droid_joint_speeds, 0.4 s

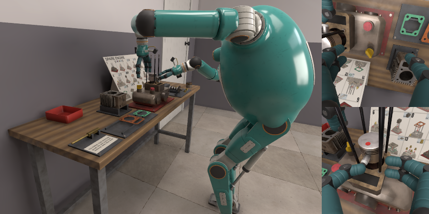R joints 41 31 -44 127 -11 -69 138, 506 -30 840, 85 31 -42, 35 -94 1, 31, tips 0 -25 129, 12 24 131, -12 23 130. L joints 98 53 -67 92 91 -86 -24, 536 111 888, 0 -10 -99, -10 99 -10, 110, tips 0 64 145, 12 -63 146, -12 -62 147. Torso joints 419. Base. Camera 7 1038 1063, 39 -86 -33, -91 -42 4

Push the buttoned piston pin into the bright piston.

[0.08, 0.00, 0.05, -0.12, 0.09, 0.07, -0.01, 0.75, 0.000, 0.000, 0.000, 0.000, 0.000, 0.000, 0.000, 0.000, 0.000, 0.01, 0.00, 0.00, 0.00, 0.00, 0.00, 0.00, 0.12, 0.000, 0.000, 0.000, 0.000, 0.000, 0.000, 0.000, 0.000, 0.000, -0.002, 0.000, 0.000, 0.000]
